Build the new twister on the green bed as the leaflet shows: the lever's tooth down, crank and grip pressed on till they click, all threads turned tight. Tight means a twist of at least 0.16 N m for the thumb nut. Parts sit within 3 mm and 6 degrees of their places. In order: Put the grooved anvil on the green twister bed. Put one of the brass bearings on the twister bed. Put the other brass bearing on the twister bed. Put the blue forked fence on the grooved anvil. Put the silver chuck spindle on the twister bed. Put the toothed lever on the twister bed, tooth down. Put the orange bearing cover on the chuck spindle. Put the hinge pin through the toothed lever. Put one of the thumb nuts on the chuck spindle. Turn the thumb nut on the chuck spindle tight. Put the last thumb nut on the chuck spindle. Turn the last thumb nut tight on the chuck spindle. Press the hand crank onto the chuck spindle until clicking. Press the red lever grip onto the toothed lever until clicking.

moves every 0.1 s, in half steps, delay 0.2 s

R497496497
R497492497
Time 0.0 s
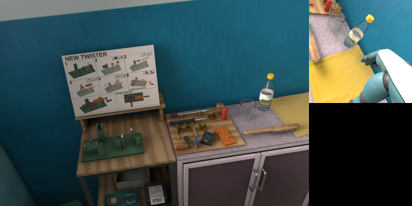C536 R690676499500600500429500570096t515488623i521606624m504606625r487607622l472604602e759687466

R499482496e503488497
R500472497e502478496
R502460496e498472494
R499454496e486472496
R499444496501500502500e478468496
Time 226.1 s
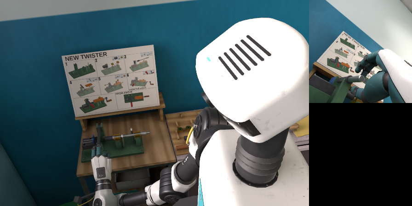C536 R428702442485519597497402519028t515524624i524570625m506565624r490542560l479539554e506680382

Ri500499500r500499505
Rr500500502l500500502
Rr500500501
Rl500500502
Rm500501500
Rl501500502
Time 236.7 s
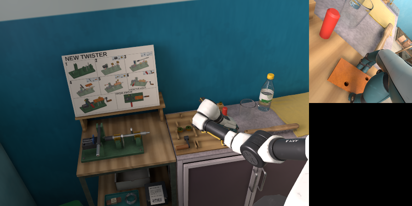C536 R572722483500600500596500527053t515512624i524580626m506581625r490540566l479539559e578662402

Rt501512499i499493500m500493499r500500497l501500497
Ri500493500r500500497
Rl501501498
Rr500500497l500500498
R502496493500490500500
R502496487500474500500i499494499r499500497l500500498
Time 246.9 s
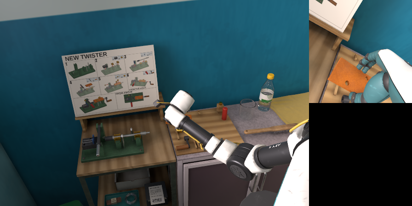C536 R506692482500600510500490600050t515514624i524579626m506579625r490543556l478542551e559671397

B519499556
B515499544
B509499528
R506492498
hold
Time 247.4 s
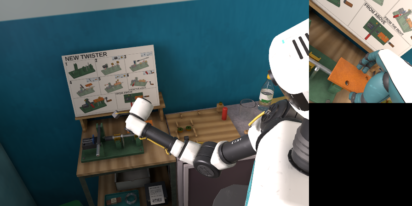C536 R468693472499599510482490598050t515514624i524579626m506579625r490543556l478542551e538671399

hold
hold
hold
hold
hold
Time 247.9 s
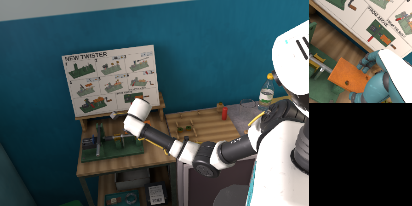C536 R469693472499599510482490598050t515514624i524579626m506579625r490543556l478542551e537670399

hold
hold
R470490500500502500500
R439492503500506500500
R428506503
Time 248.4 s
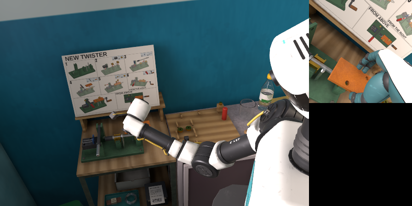C536 R468693473499599510482490598050t515514624i524579626m506579625r490543556l478542551e537671399

R446522502500504500500
R470520500
hold
hold
hold
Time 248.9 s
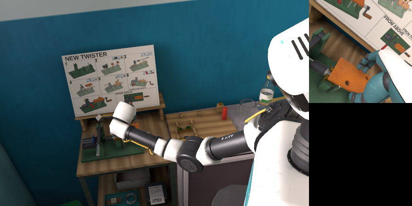C536 R455696474499600509485491598050t515514624i524579626m506579625r490543556l478542551e525663398

R502494496501500502500
hold
hold
R500496497
R502500499498500501500
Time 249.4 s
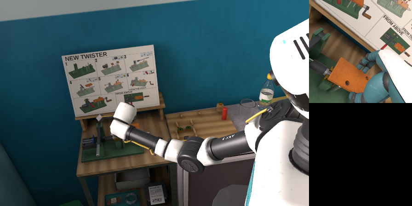C536 R455696474498599510485490598050t515514624i524579626m506579625r490543556l478542551e525663398

R500502500
R500500500
hold
hold
R502494496500500500500
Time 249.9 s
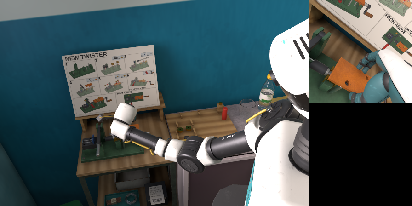C536 R455698474498600509485491598050t515514624i524579626m506579625r490543556l478542551e525663398

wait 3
R502496496499502498500
R502498496
R502498496
R502498496502500499500
R502500496
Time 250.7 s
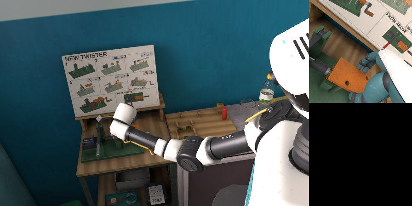C536 R455698474499600508486492599050t515514624i524579626m506579625r490543556l478542551e524662398

R500502497
R502504499
R502504499
R503504497
R502506496
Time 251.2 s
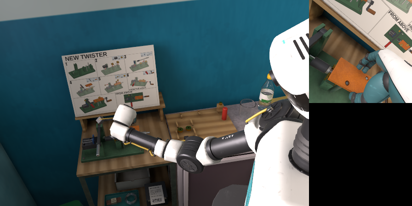C536 R455701474499600509486491599050t515514624i524579626m506579625r490543556l478542551e524662398

R502506496t503530493i498484497m500486496
R502506496
R502504499
R502504499
hold
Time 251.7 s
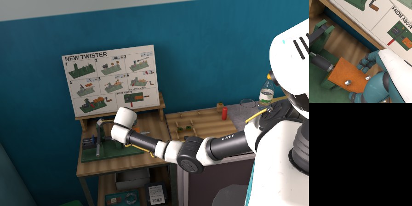C536 R455703474500600509486491599050t515514624i523579626m506579625r490543556l478542551e525663397

hold
R502500496t502523496i499488498m500490497
Rt500508499i500496499m500496499
Rt500499500i500501500m500501500
Rt500497500i500503500m500503500
Rt500495500i500505500m500505500
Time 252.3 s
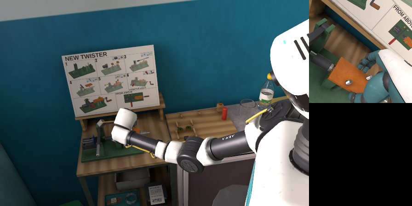C536 R455704474499600509486491599052t515513624i523580625m506580625r490543556l478542551e525663398

Rt500492500i500508500m500508500r500498503l500499503
Rt500495500i500505500m500505500r500497504
Rt500498500m500502500r500498506l501498506
Rt500501500l500499503
Ri500499500
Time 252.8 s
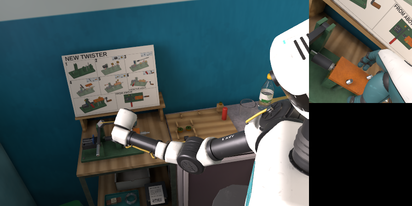C536 R455705474499600509486491599067t515505624i523587625m506587625r490541559l478541553e525663397

Rr500500502l500500502
Rr500500502
Rr500500502
Rr500500502l500500502
R503486497
R503472495
R503462495l501500501
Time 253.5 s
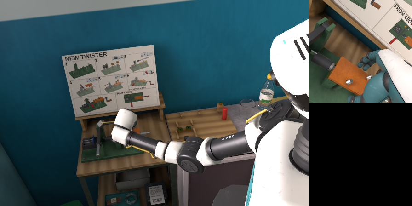C536 R455705474499600509486491599066t515506624i523587625m506587625r490540565l478539559e525663397

R502460493
R500468494
R502480496
hold
hold
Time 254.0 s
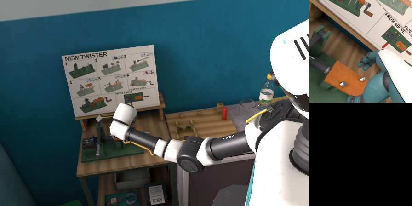C536 R456697473499600509486491599066t515506624i523587625m506587625r490540566l479539560e525663398

hold
Ri500501500m500499500
Rt500496501i499506501m499488498
Rt500489500i496513500m499467481
Rt500485499i494516499m499461463
Rt500486498i493512498m500472458
Ri498506498m500490472
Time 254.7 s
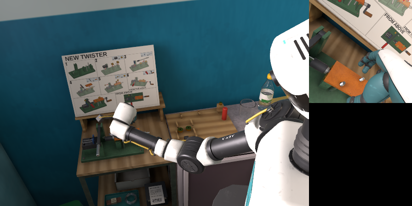C536 R456697473499600509486491599066t515502625i522594626m506571620r490540566l479539560e525663398

Ri498501499m501497489
Rm501499494
hold
R511488501505500496500t500512501i499489500
R531476510511500488500
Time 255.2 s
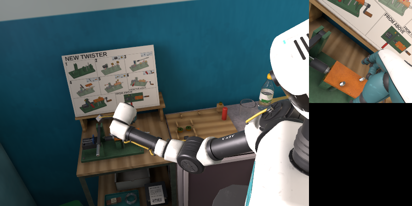C536 R456697473499600509486491599070t515488623i516601625m506544578r490540566l479539560e525663398

R560472519517500480500t500514501i500490500
R586476528520500472500t500512500i500490499
R607488531519502464500t500513500i500488500
R614494533518502460500t500512500i500488500
R617500533517502459500t500511500i500488500
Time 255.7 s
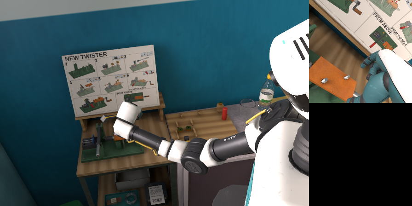C536 R466693477512598518484484597047t515504624i515588625m506543575r490540566l479539560e529666399

R618502534515502460500t500510500i500489500
R618504537514500461500t500509500i500495500
R615508543512498460500t500504500i500498500
R613512547510498460500t501505499i501492498m500500499r500500499l500500499
R611514554507496459500t500503500i500497500r499500500l500499500
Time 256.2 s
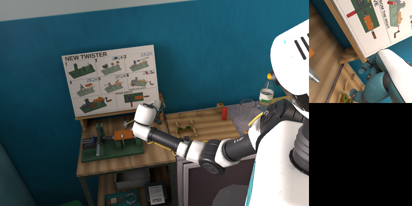C536 R496693487542585531478476595021t515521624i515570625m506543575r490540566l479539560e545672403

R608516559505494461500t500507499i500493499l500500499
R607518563502492460500t501517496i502485496m500500497r500500497l500500498
R605518565499492463500t500503499i500497499m500501500r501500500l501500500
R605518565498492464500t499495501i499507501m500500501r500500501l500500501
R606518566498490467500r500500502
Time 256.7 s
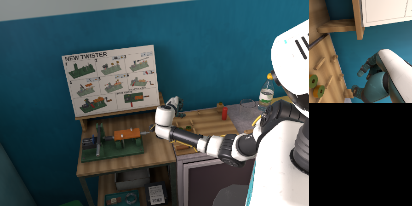C536 R527698503569562538466482592001t516534622i517557623m506543572r490540564l479539558e566672413

R605518565496490469500i499506502
R602518565495490473500
R596518557494490476500
R585520548495492483500
R570520537498494491500
